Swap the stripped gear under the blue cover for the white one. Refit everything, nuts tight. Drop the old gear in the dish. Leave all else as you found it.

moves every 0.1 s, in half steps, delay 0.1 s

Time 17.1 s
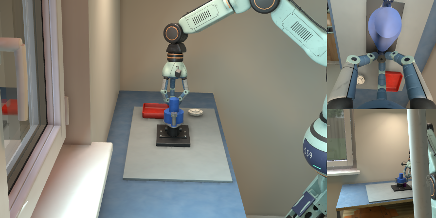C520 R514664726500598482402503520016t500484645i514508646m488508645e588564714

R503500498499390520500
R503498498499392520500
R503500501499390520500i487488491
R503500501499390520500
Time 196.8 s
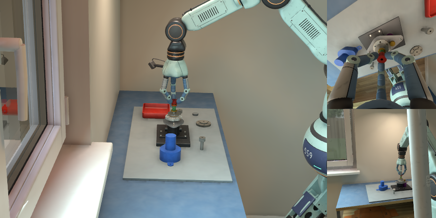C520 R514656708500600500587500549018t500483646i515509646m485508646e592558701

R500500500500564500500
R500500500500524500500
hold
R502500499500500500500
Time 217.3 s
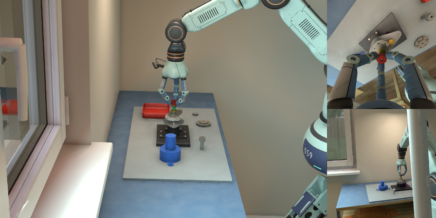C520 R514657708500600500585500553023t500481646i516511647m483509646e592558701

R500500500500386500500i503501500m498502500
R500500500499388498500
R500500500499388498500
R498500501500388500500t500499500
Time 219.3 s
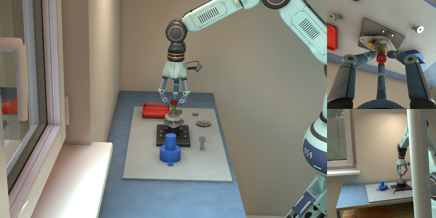C520 R514657708500600500506500400030t500477646i520512647m480511647e592558701

R500500500500388500500t500509500
R500500500500394500500t500504501i495497500m504498500
R500500500500432500500t500499500i496498500m504498500
R500500500500484500500t500501500i499499500m501500500
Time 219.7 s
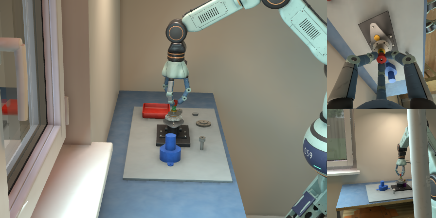C520 R514657708500600500570500429021t500482647i516510647m483509647e592558701

R500500500500544500500t500507497i494495496m506497497
R498500501500590500500t500513495i488491493m512493494
R500500500500608500500t500515493i484490490m515490491
R500500500500612500500
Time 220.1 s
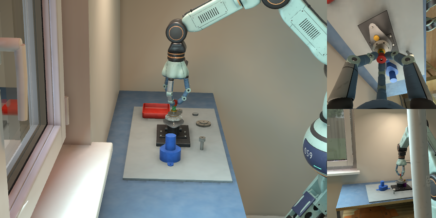C520 R514657708500600500542500409018t500483646i515509646m486509646e592558701

R500500500500612500500t500513494
R500498500500612500500m513490492
R500498500500612500500
R500500500500614500500
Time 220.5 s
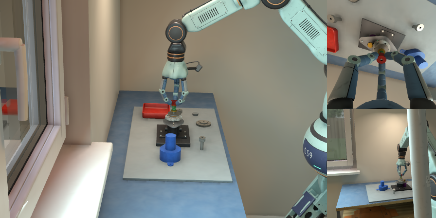C520 R514657708500600500461500408017t500483646i514509646m486509646e592558701

R500500500500614500500
R500498500500614500500m512489492
R500498500500612500500
R500500500501612502500
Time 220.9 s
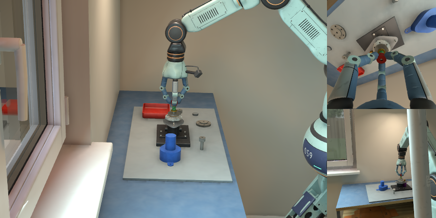C520 R514657708500600500405500468017t500483646i514509646m486509646e592558701

R502498499501612502500
R502498499498614501500
R500500500498614501500
R500498500500612500500
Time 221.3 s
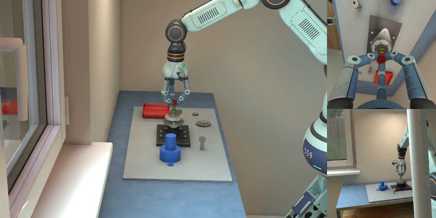C520 R514657708500600500408500540017t500483646i514509646m486509646e592558701

R499498498500612500500t500509496i490493495m507490495
R499498498501614502500i490494495m506489495
R499498498501616502500t500511495i488494494m508488494
R499500498500614500500t500513494i485494492m509487493
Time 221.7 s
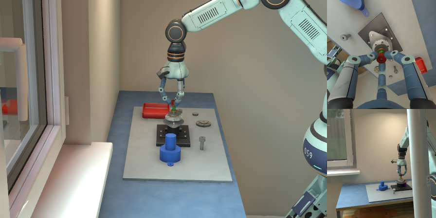C520 R514657708500600500479500598018t500483647i516506646m486508646e592558701

R497500499500612500500t500514493i482495490m512490492
R498500501501614502500t500511495i484499493m509488494
R500498500501614502500t500511494i482501493m510485492
R500498500500614500500t500512494i481503492m509482491
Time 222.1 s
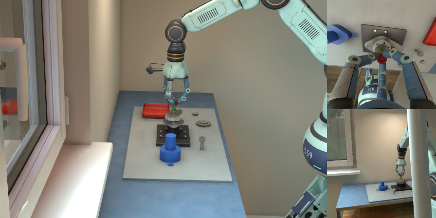C520 R514657708500600500558500581017t500485646i517502645m487512646e592558701

R501500502500614500500i479504492m508481491
R501498502501606502500t501512494i478506492m507479491
R501498502501570502500t501512494i478508492
hold
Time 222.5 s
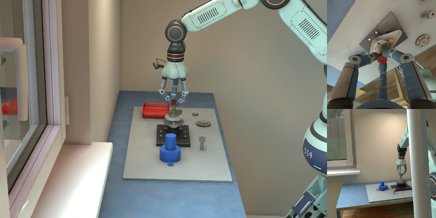C520 R513657708500600500599500517016t500486645i517499645m485507646e592558701

hold
Rt501510495m512484491
Rt501507497i485505495m509488494
Rt500503499i495501499m503496498
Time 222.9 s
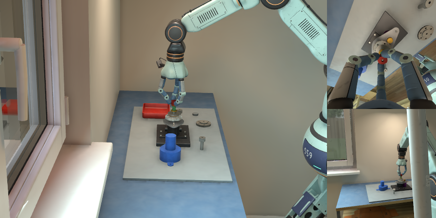C520 R513657708500600500599500512016t500486645i516499645m484508646e592558701

Rt500499500i501501500m499500500
Rt500497500i502503500m497501500
Rt500496499i504505500m495502500
R503490501t500493500i505510501m494504500
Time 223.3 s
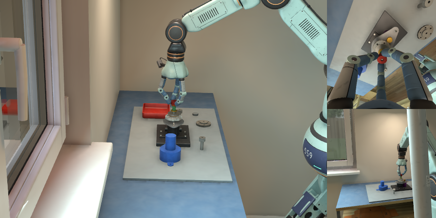C520 R514657708500600500599500512022t500482646i519499645m482509646e592558701

R502480499500496500500t500492500i505511501m496504500
R499476496500474500500t500488501i508512502m493505501
R499478491499448498500i506509501
R498484482500422500500m496503500
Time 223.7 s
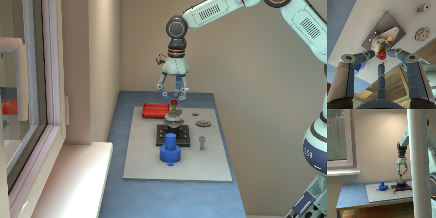C520 R514652707500600500595500531043t500470646i526513646m474514647e594556700

R498492472500402500500
R497500463500392500500m499501500
R498506461500390500500i500501500
R497510459500390500500
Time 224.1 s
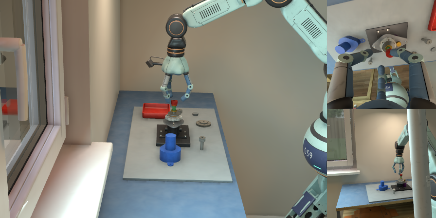C520 R513652700500600500547500588048t500468647i528515647m473516647e594556698

R497512456500388500500
R497514456500390500500
R497516456499390498500
R496518455499390498500
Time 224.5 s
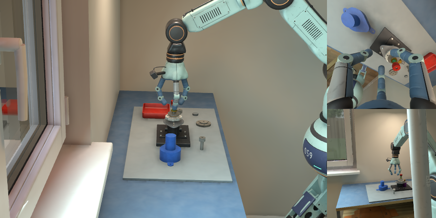C520 R513655691500600500466500594048t500468647i528516647m472516647e592558694

R496518455500390500500
R498518453500390500500
R498518453500388500500
R496518455500390500500
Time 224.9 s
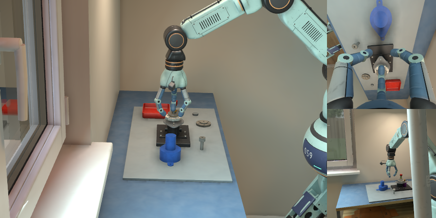C520 R512658682500600500413500549048t500468647i528516647m472516647e591560691

R496518455500388500500
R496518455500390500500
R496518455499390498500
R496518455499392498500
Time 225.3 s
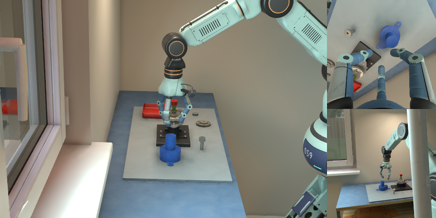C520 R511663671500600500409500458048t500468647i528516647m472516647e588564685

R498516458500400500500
R498512468500420500500
R499508477500442500500
R499506488500470500500
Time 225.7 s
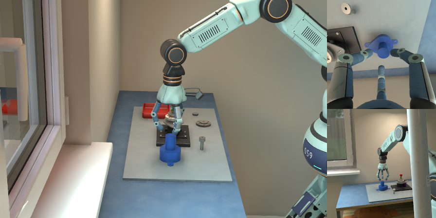C520 R511666663500600500449500414048t500468647i528516647m472516647e587566682

hold
R500500500
hold
R500502500500500500500
R500516500500498500500
R500532500500496500500
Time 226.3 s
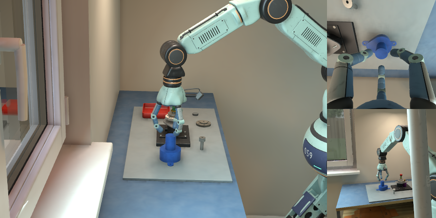C520 R511666663500600500452500412048t500468647i528516647m472516647e587566682

R500540500
R502538499
R502530499
R500522500t500506500i495497500m505497500
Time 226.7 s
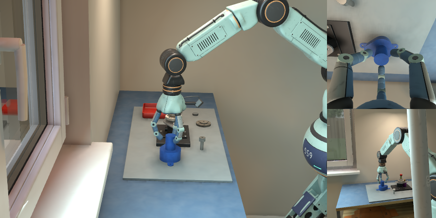C520 R511673663500600500454500411048t500468647i528516647m472516647e585569681

Rt500512500i490494500m510494500
Rt500512500i490494500m511494500
Rt500502499i497499499m503499499
R500500500t500503497i494496496m505497496
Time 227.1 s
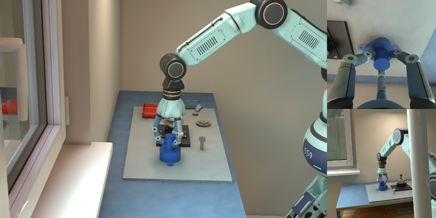C520 R511676663500600500454500411032t500477647i521513648m479512647e584571681

R500500500500498500500t500508495i488492493m511493493
Rt500511495i485491493m514492493
Ri486492493
Ri487492494
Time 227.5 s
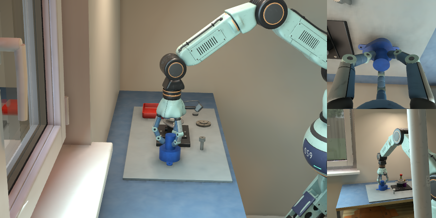C520 R511676663500600500455500411030t500477645i520512646m480511645e584571681

R500492500m513494494
R500478500
R500446500
R500414500500502500500
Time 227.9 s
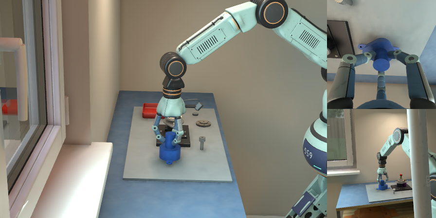C520 R511673663500600500455500411030t500477645i520512645m480511645e586568681

R501396502
R500390507500502500500
R500392526500502500500
R503402551500504500500
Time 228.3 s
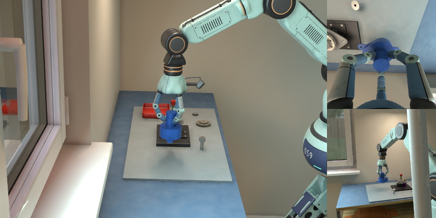C520 R511650664499600500453500411030t500477645i520512645m480511645e592560684

R506426578
R506452597499502498500i488491494
R506470607499502498500
R505480609502504499500
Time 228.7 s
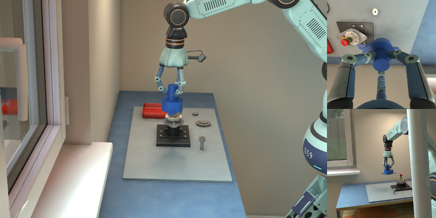C520 R512636682500600499452499413030t500477645i520511645m480511645e597554692

R507484608
R507490601
R505502573500502500500
R502510547
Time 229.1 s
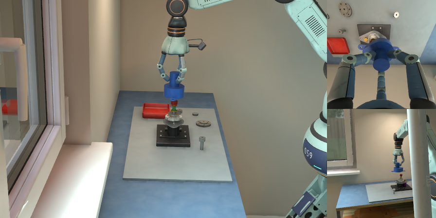C520 R514633704500600500450500413030t500477645i520511645m480511645e598552700

R502508521
R500502507
hold
R500500500
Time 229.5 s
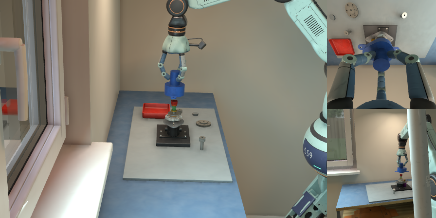C520 R514635708500600500450500414030t500477645i520511645m480511645e598552701

R502504499502498499500
R502518499502492499500
R503536501500484500500
R503548501
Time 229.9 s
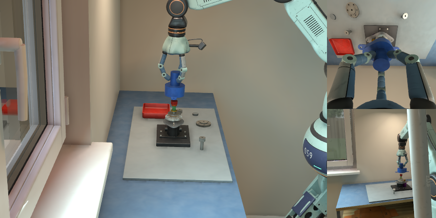C520 R514637708500600500453500412030t500477645i520511645m480511645e597553700

R500552500500496500500
R500552500
R500552500
R500546500
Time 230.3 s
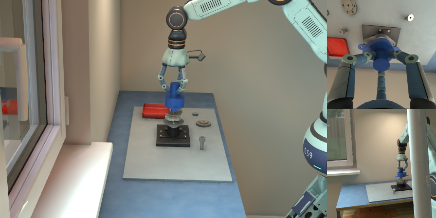C520 R514649708500600500457500410030t500477645i520511645m480511645e595556701

R500536500
R500518500
R500506500
hold
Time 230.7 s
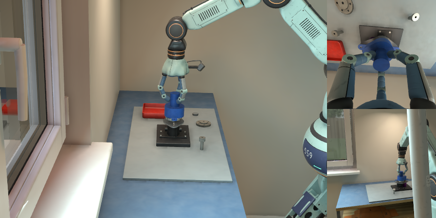C520 R514655708500600500457500410030t500477645i520511645m480511645e593557701

Ri488490494m512493495
hold
hold
hold
